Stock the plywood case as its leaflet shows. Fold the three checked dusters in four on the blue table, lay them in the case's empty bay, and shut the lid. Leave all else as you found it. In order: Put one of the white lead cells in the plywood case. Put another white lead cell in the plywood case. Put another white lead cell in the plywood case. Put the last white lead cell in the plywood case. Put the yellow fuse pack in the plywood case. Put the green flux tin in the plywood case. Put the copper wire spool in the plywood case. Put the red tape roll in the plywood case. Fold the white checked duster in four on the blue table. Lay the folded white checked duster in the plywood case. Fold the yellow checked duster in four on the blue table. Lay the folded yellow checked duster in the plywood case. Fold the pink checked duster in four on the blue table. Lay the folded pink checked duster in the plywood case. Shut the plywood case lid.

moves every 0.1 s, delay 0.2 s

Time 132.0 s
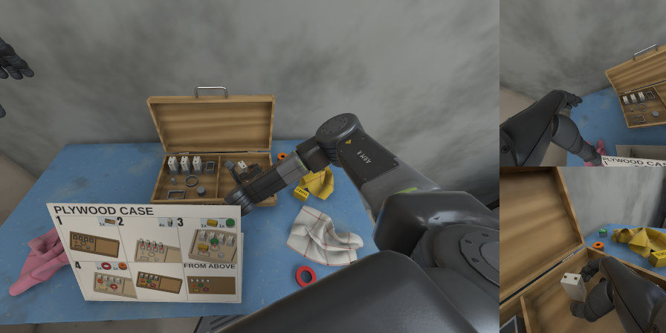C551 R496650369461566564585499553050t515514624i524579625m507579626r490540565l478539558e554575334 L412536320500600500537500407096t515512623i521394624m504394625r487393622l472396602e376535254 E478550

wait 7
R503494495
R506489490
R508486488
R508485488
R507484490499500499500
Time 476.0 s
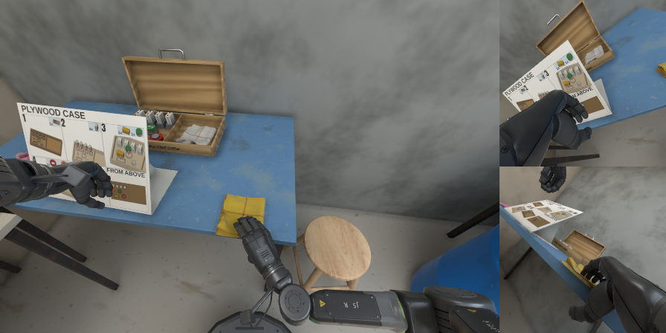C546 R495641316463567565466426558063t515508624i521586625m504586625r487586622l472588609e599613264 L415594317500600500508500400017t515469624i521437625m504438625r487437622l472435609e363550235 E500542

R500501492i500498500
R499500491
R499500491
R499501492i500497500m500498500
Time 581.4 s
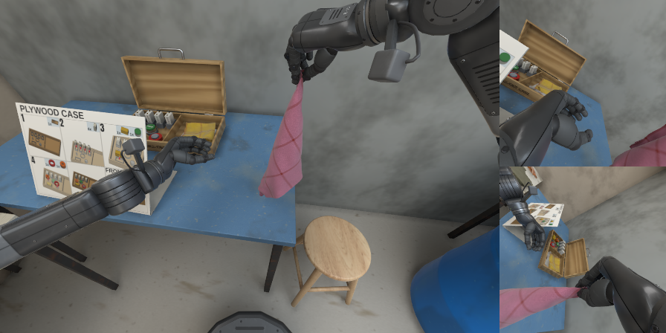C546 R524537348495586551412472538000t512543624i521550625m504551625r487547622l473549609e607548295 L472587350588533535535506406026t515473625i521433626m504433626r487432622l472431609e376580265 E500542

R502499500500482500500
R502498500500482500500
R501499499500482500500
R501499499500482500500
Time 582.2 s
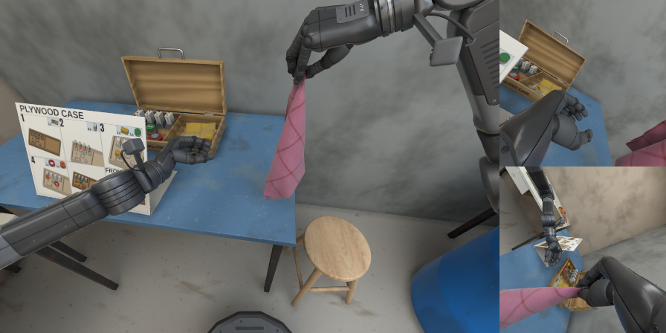C546 R524537348471586542404472492000t512543624i521549625m504551625r487547622l473549609e604554297 L472587350588533535535506406026t515473625i521433626m504433626r487432622l472431609e376580265 E500542

R501499500500482500500
R501499500500483500500
R501498499500489500500
hold
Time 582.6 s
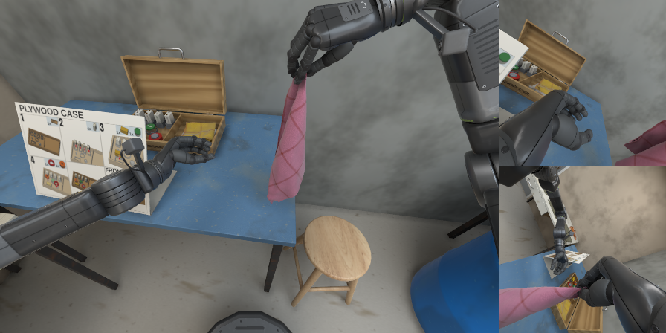C547 R525537348462586534409472468000t512543624i521549625m504551626r487547622l473549609e600553300 L472586350588533535535506406026t515473625i521433626m504433626r487432622l472431609e376579264 E500542

hold
hold
hold
hold
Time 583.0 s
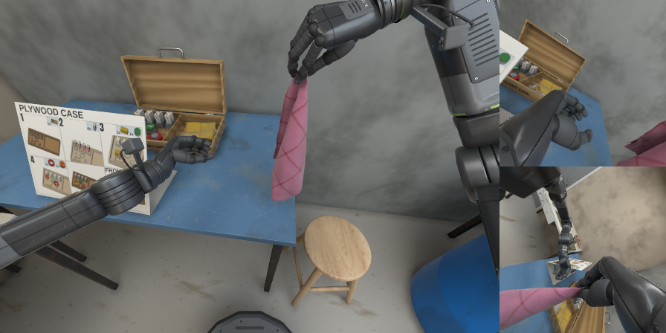C547 R525536348458586530413472460000t512543624i521549625m504551626r487547622l473549609e597552302 L472586350588533535535506406026t515473625i521433626m504433626r487432622l472431609e376579264 E500542

hold
hold
hold
hold
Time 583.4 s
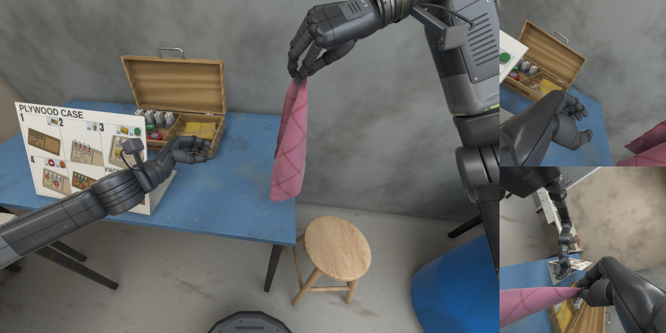C547 R525536348459586530413472460000t512543624i521549625m504551626r487547622l473549609e597552302 L472586350588533535535506406026t515473625i521433626m504433626r487432622l472431609e376579264 E500542

hold
hold
hold
hold
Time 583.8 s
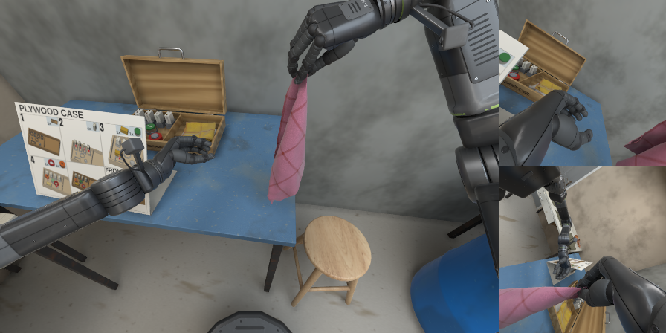C547 R525536348459586530413472460000t512543624i521549625m504551626r487547622l473549609e597552302 L472586350588533535535506406026t515473625i521433626m504433626r487432622l472431609e376579264 E500542

hold
hold
hold
hold
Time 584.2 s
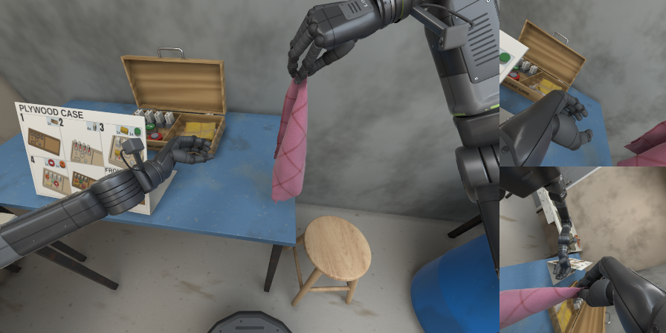C547 R525536348459586530413472460000t512543624i521549625m504551626r487547622l473549609e597552302 L472586350588533535535506406026t515473625i521433626m504433626r487432622l472431609e376579264 E500542

hold
hold
hold
hold
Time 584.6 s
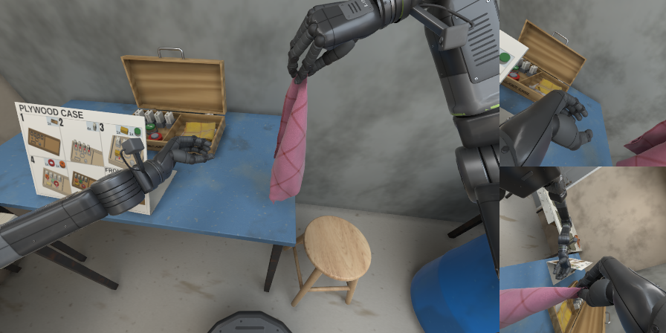C547 R525536348459586530413472460000t512543624i521549625m504551626r487547622l473549609e597552302 L472586350588533535535506406026t515473625i521433626m504433626r487432622l472431609e376579264 E500542

hold
hold
hold
hold
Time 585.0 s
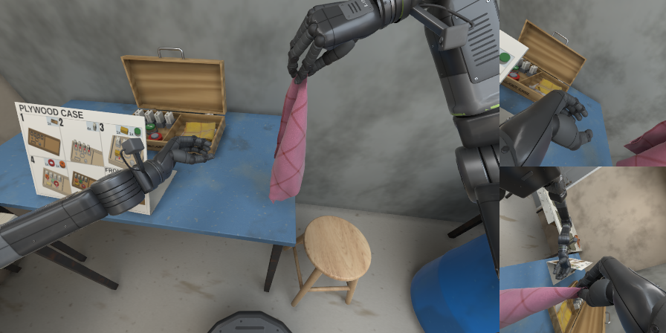C547 R525536348459586530413472460000t512543624i521549625m504551626r487547622l473549609e597552302 L472586350588533535535506406026t515473625i521433626m504433626r487432622l472431609e376579264 E500542

hold
hold
hold
hold
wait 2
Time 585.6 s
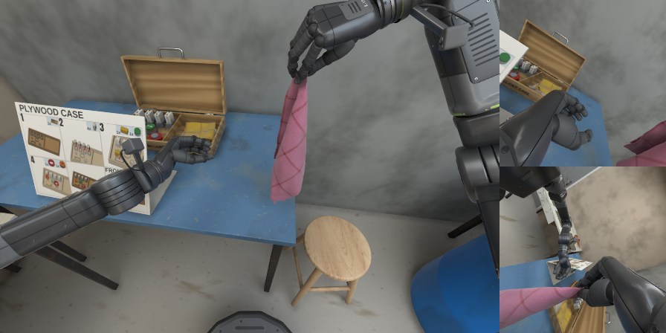C547 R525536348459586530413472460000t512543624i521549625m504551626r487547622l473549609e597552302 L472586350588533535535506406026t515473625i521433626m504433626r487432622l472431609e376579264 E500542

hold
hold
hold
hold
hold
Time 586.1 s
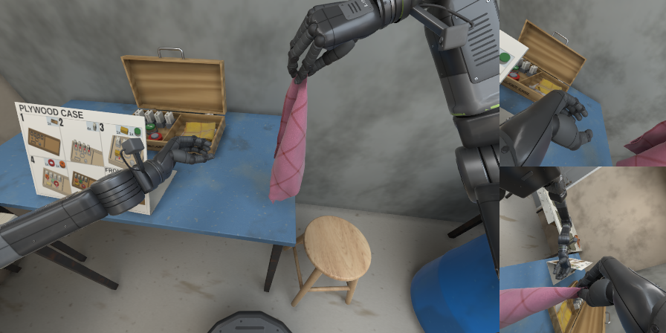C547 R525536348459586530413472460000t512543624i521549625m504551626r487547622l473549609e597552302 L472586350588533535535506406026t515473625i521433626m504433626r487432622l472431609e376579264 E500542

hold
hold
hold
hold
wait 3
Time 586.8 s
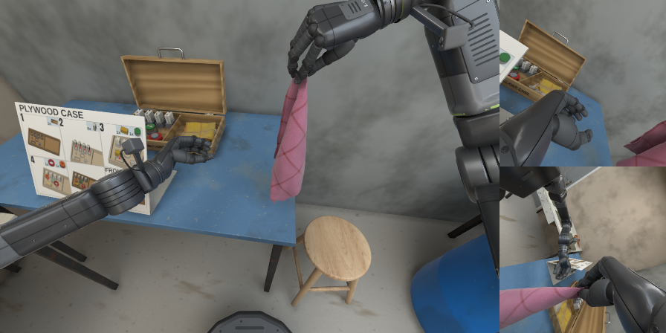C547 R525536348459586530413472460000t512543624i521549625m504551626r487547622l473549609e597552302 L472586350588533535535506406026t515473625i521433626m504433626r487432622l472431609e376579264 E500542

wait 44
R500499499502503494500
R499499498504505488500
R497498497505507485500
R497498497505507484500
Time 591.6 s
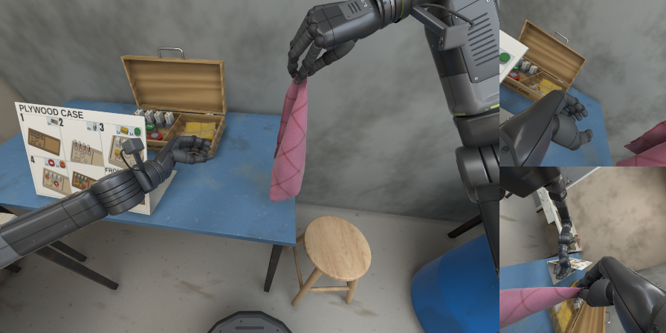C547 R525537348461587531412474461000t512543624i521549625m504551626r487547622l473549609e597552302 L472586350588533535535506406026t515473625i521433626m504433626r487432622l472431609e376579264 E500542

R497498498505508484500
R498498498505508484500
R498499498505508485500
R498499498505507485500
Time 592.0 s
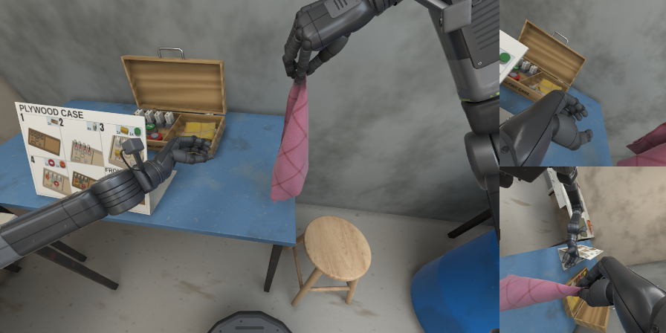C547 R524536348484591539405496469000t512544624i521550625m504552626r487547622l473549609e596544302 L472586350588533535535506406026t515473625i521433626m504433626r487432622l472431609e376579264 E500542

R498499498505507485500
R498499498505507485500
R498499498505508485500
R498500498504507486500
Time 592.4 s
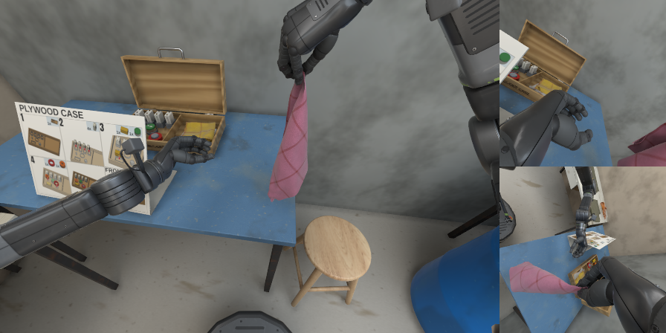C547 R524536348507589546404518479000t512544624i521550625m504552626r487547622l473549609e592537303 L472586350588533535535506406026t515473625i521433626m504433626r487432622l472431609e376579264 E500542

R499499499503505490500
R500499499
hold
hold
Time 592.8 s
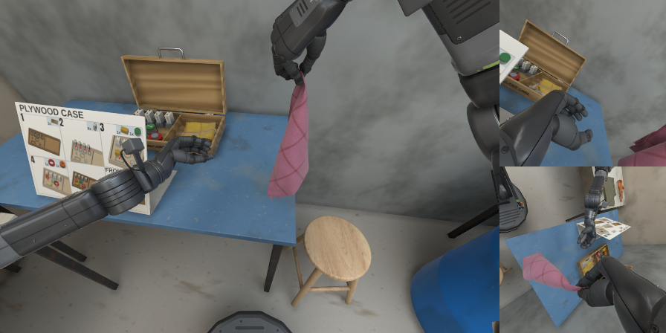C547 R524536348527583549407536489000t512544624i521550626m504553626r487547622l473549609e588531304 L472586350588533535535506406026t515473625i521433626m504433626r487432622l472431609e376579264 E500542

hold
hold
hold
hold
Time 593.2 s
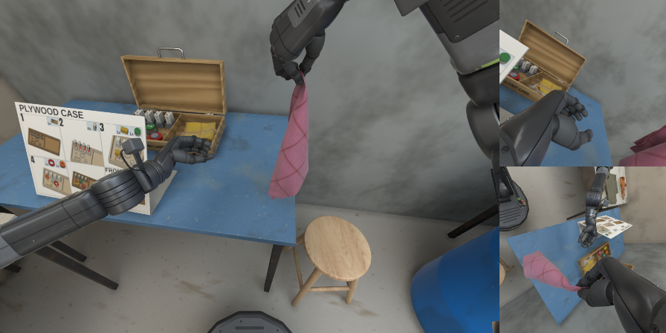C547 R524536348528583549408537490000t512544624i521550626m504553626r487547622l473549609e588531304 L472586350588533535535506406026t515473625i521433626m504433626r487432622l472431609e376579264 E500542

hold
hold
hold
hold
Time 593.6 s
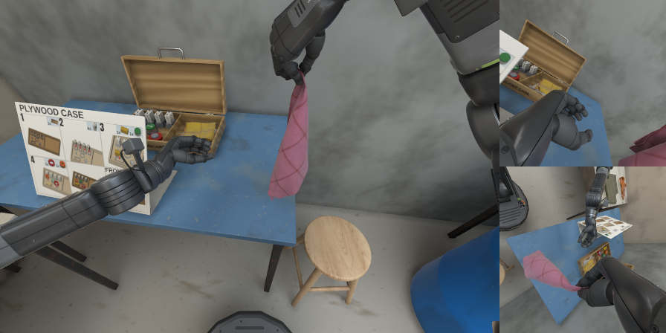C547 R524536348528583549408537490000t512544624i521550626m504553626r487547622l473549609e588531304 L472586350588533535535506406026t515473625i521433626m504433626r487432622l472431609e376579264 E500542

hold
hold
hold
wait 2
R502499499498498506500
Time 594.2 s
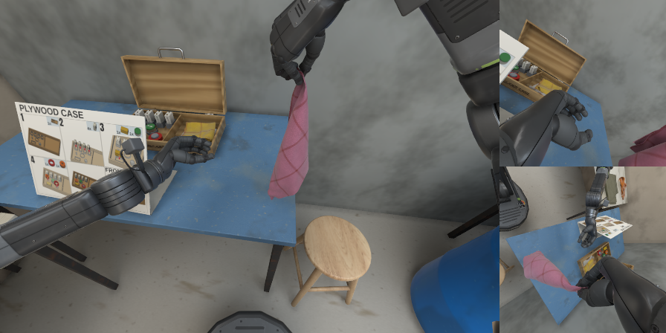C547 R524536348528583549408537490000t512544624i521550626m504553626r487547622l473549609e588531304 L472586350588533535535506406026t515473625i521433626m504433626r487432622l472431609e376579264 E500542

R503498499496496513500
R504498500494495517500
R504498500494495517500e514515496
R504499500494495516500e513515496
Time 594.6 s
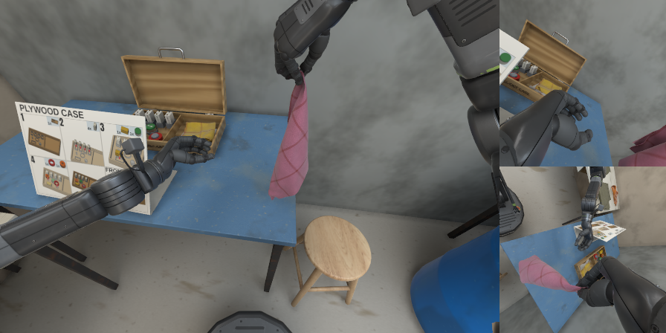C547 R524536348517587547405527486000t512544624i521550626m504553626r487547622l473549609e590533304 L472586350588533535535506406026t515473625i521433626m504433626r487432622l472431609e376579264 E500542

R504499499494495516500
R503500499494495516500
R503499500494495516500
R504499500494495516500
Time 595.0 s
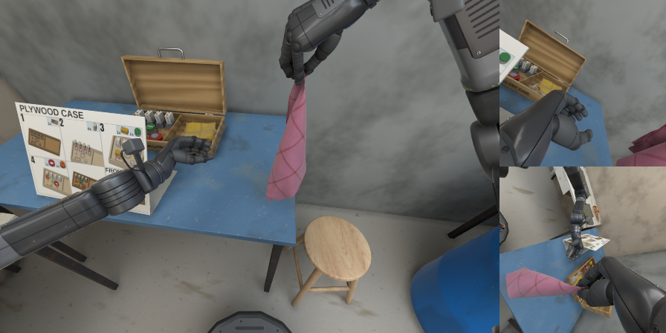C547 R524537348494592539403503478000t512544624i521550625m504552626r487547622l473549609e594540303 L472586350588533535535506406026t515473625i521433626m504433626r487432622l472431609e376580264 E500542

R504499500494495516500
R503500500494495516500
R502500500494495516500
R503500500494495516500
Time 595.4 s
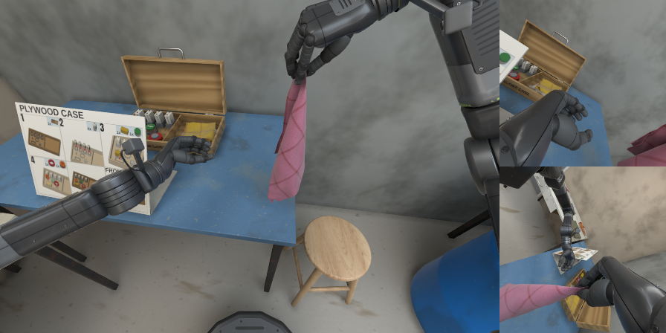C547 R525536348472591531406480472000t512543624i521550625m504552626r487547622l473549609e597547302 L472586350588533535535506406026t515473625i521433626m504433626r487432622l472431609e376579264 E500542

R503500500494496517500
R503500500494496516500
R503500500494495516500
R502500500495495516500
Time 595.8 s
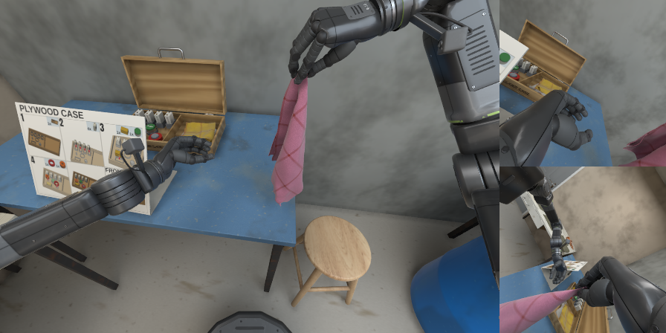C547 R525537348450584521415458469000t512543624i521549625m504552626r487547622l473549609e598556301 L472586350588533535535506406026t515473625i521433626m504433626r487432622l472431609e376579264 E500542

R502501500494495516500
R502501500494495516500
R502501500494495516500
R502501500495495516500e495519498
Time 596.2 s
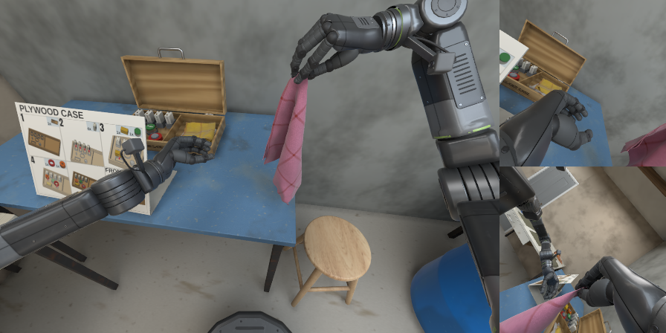C547 R525537348432573511429438468000t512543624i521549625m504552626r487547622l473549609e597564301 L472586350588533535535506406026t515473625i521433626m504433626r487432622l472431609e376579264 E500542

R501501500495495515500
R501501500496497510500
hold
R500498499500500501500
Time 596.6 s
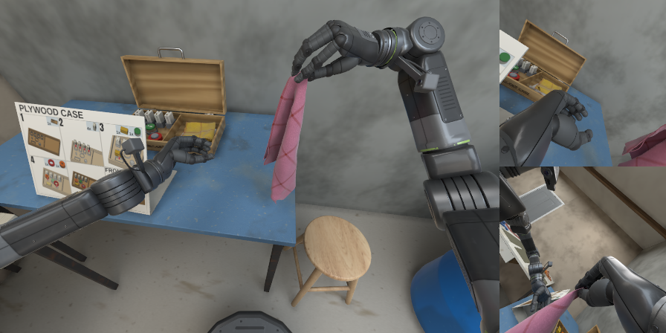C547 R525537348418557501446422469000t512543624i521549625m504552626r487547622l473549609e595572300 L472586350588533535535506406026t515473625i521433626m504433626r487432622l472431609e376579264 E500542

hold
hold
hold
hold
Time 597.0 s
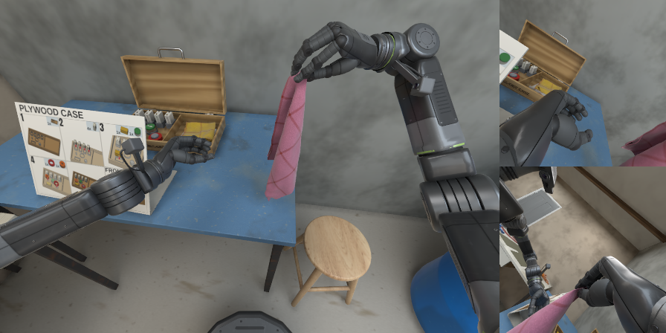C547 R525537349417555501447421469000t512543624i521549625m504552626r487547622l473549609e594573300 L472586350588533535535506406026t515473625i521433626m504433626r487432622l472431609e376579264 E500542

hold
R500499498
hold
hold
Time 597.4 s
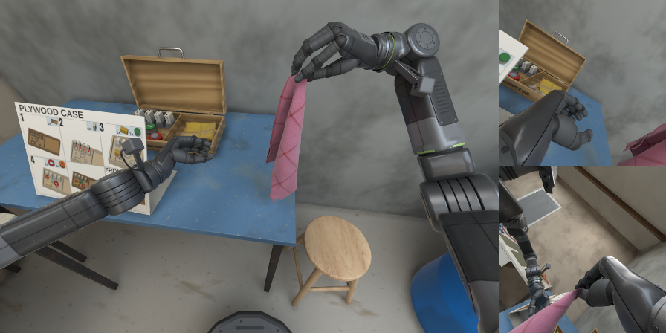C547 R525537349417555501447421469000t512543624i521549625m504552626r487547622l473549609e594573300 L472586350588533535535506406026t515473625i521433626m504433626r487432622l472431609e376579264 E500542

R500499499
hold
hold
hold
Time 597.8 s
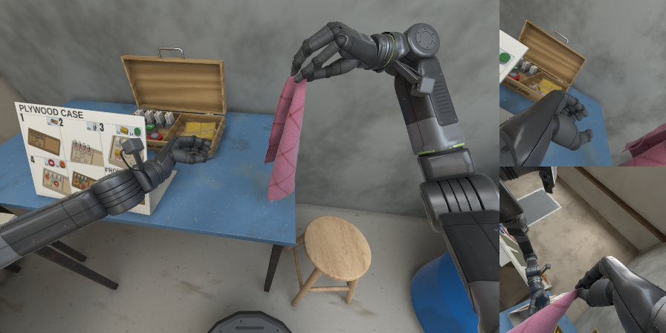C547 R525537349417555501447421469000t512543624i521549625m504552626r487547622l473549609e594573300 L472586350588533535535506406026t515473625i521433626m504433626r487432622l472431609e376579264 E500542

hold
hold
hold
hold
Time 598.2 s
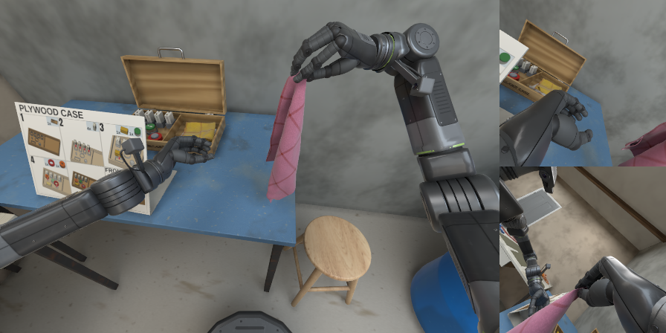C547 R525537349417555501447421469000t512543624i521549625m504552626r487547622l473549609e594573300 L472586350588533535535506406026t515473625i521433626m504433626r487432622l472431609e376579264 E500542

hold
hold
hold
hold
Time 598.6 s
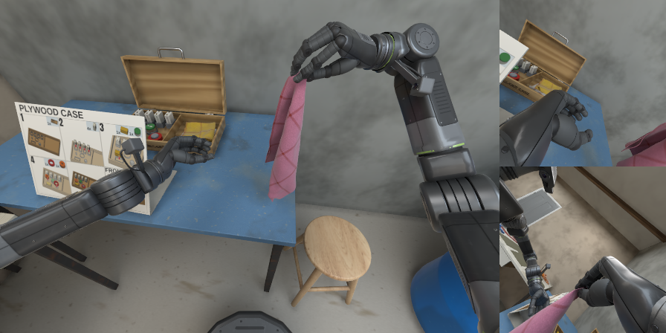C547 R525537349417555501447421469000t512543624i521549625m504552626r487547622l473549609e594573300 L472586350588533535535506406026t515473625i521433626m504433626r487432622l472431609e376579264 E500542

hold
hold
hold
hold
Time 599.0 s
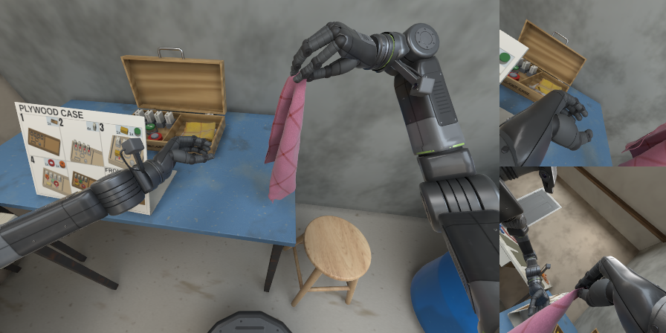C547 R525537349417555501447421469000t512543624i521549625m504552626r487547622l473549609e594573300 L472586350588533535535506406026t515473625i521433626m504433626r487432622l472431609e376579264 E500542

hold
hold
hold
hold
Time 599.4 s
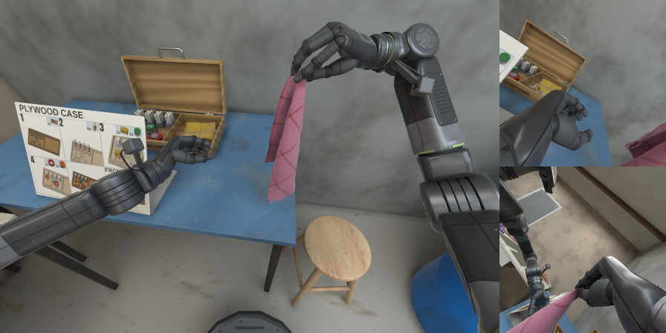C547 R525537349417555501447421469000t512543624i521549625m504552626r487547622l473549609e594573300 L472586350588533535535506406026t515473625i521433626m504433626r487432622l472431609e376579264 E500542

hold
hold
hold
hold
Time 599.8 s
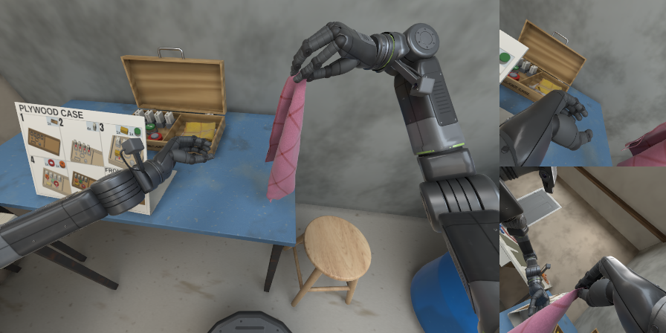C547 R525537349417555501447421469000t512543624i521549625m504552626r487547622l473549609e594573300 L472586350588533535535506406026t515473625i521433626m504433626r487432622l472431609e376579264 E500542

hold
hold
hold
hold
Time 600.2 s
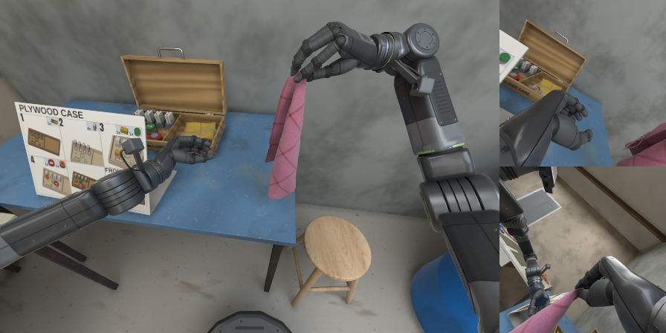C547 R525537349417555501447421469000t512543624i521549625m504552626r487547622l473549609e594573300 L472586350588533535535506406026t515473625i521433626m504433626r487432622l472431609e376579264 E500542

hold
hold
hold
hold
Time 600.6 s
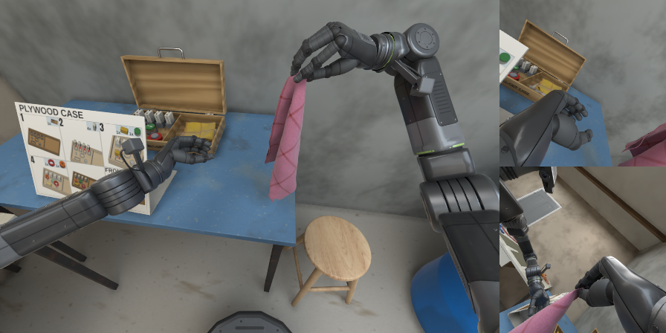C547 R525537349417555501447421469000t512543624i521549625m504552626r487547622l473549609e594573300 L472586350588533535535506406026t515473625i521433626m504433626r487432622l472431609e376579264 E500542

hold
hold
hold
hold
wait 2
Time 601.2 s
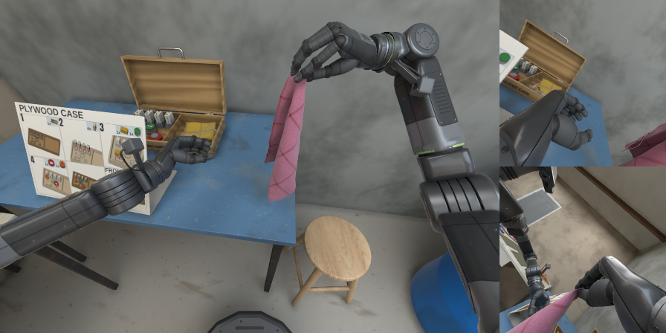C547 R525537349417555501447421469000t512543624i521549625m504552626r487547622l473549609e594573300 L472586350588533535535506406026t515473625i521433626m504433626r487432622l472431609e376579264 E500542

hold
L515506497503498494500t500497500i500504500m500502500r500502500l500502500
L530514495505496487500t500496499i500503499m500501499r500505500l500505500
L539520493505495483500t501491498i500506498m500503499e541567495
L539519494505494483500t500499500i500502500m500501500e548566489
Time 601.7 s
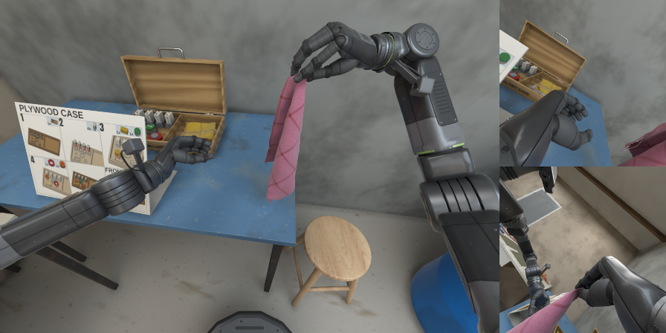C547 R525537349417555501447421469000t512543624i521549625m504552626r487547622l473549609e594573300 L474587350588531536536507407024t515473625i521434626m504433626r487433622l472431609e377582265 E500542

L539518493505494483500t500495499i500504500m500502500e557567480
L539519492505495483500t501489497i499507498m500503499e571571467
L538518493506495483500t500501501i500499500m500502500e586568454
L535517494505494485500e590553450
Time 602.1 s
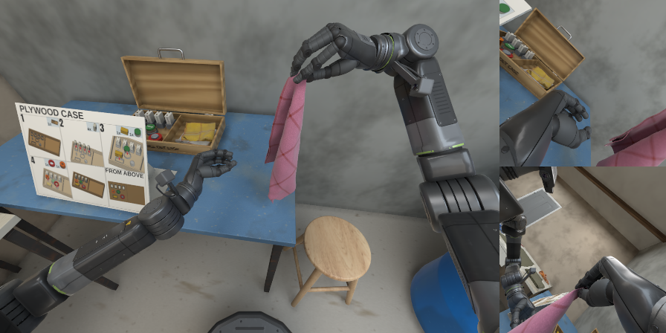C547 R525537349417555501447421469000t512543624i521549625m504552626r487547622l473549609e594573300 L489594348590508544543504410015t515467624i521439625m504436625r487437622l472435609e395608261 E500542

L523512495503496490500e564530464
L509505497e528510484
Le505501497
hold
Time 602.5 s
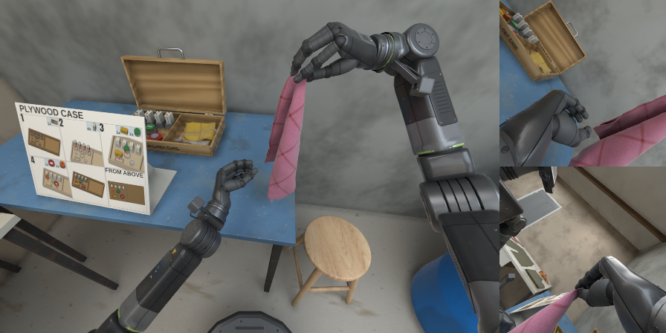C547 R525537349417555501447421469000t512543624i521549625m504552626r487547622l473549609e593573300 L502600346586488549549500413015t515468624i521438625m504438625r487437622l472435609e425629244 E500542

L499498499
hold
hold
hold
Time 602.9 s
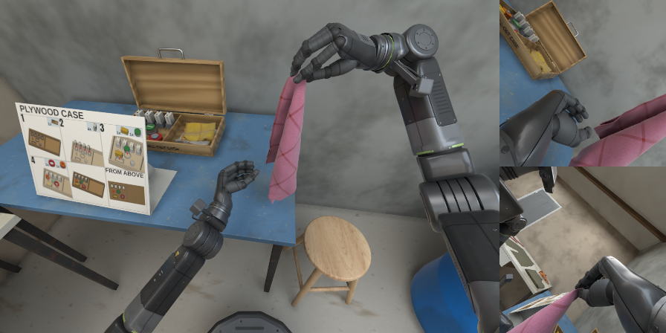C547 R525537349417555501447421469000t512543624i521549625m504552626r487547622l473549609e594573300 L502600347586487549550500413015t515468625i521438625m504438625r487437622l472435609e427630243 E500542

hold
hold
hold
hold
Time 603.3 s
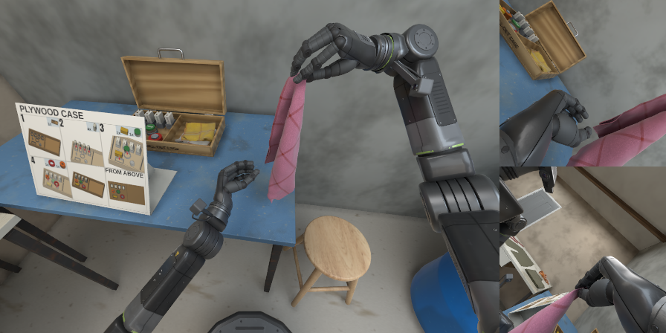C546 R525537349417555501447421469000t512543624i521549625m504552626r487547622l473549609e593573300 L502600346586487549549500413015t515468625i521438625m504438625r487437622l472435609e427630243 E500542

hold
hold
hold
hold
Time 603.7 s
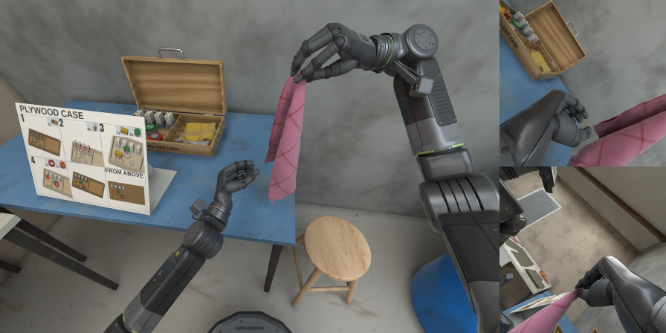C547 R525537349417555501447421469000t512543624i521549625m504552626r487547622l473549609e593573300 L502600346586487549549500413015t515468625i521438625m504438625r487437622l472435609e427629243 E500542

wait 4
L505498502
L511497505e510501509
L515496507e513501512
L514496507e512500511
L513495507e512499511
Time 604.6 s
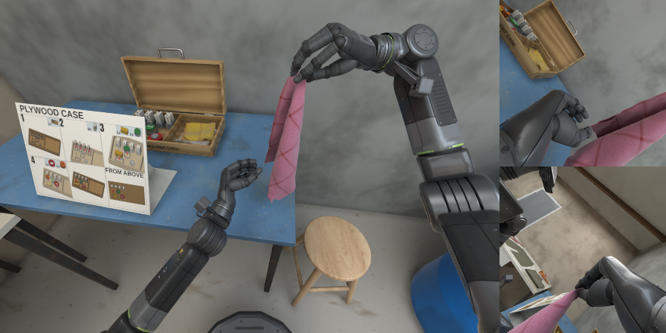C547 R525537349417555501447421469000t512543624i521549625m504552626r487547622l473549609e593573300 L505599348586487549549500413015t515468625i521438625m504438625r487437622l472435609e429630245 E500542

L513495507e512499510
L514496507e513499510
L513496506e512499510
L508498504e508500506
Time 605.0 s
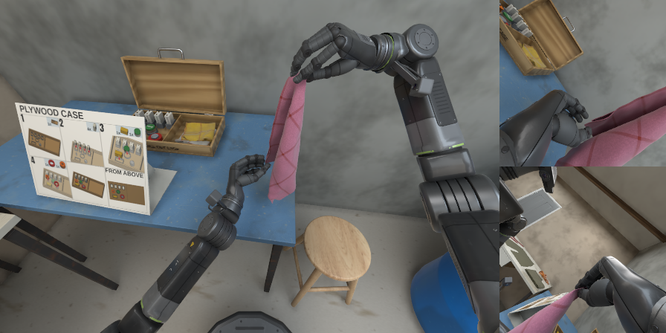C547 R525537349417555501447421469000t512543624i521549625m504552626r487547622l473549609e593573300 L511598351586487549549500413015t515468625i521438625m504438625r487437622l472435609e433630249 E500542

L502498501e503500503
Le500500501
hold
hold
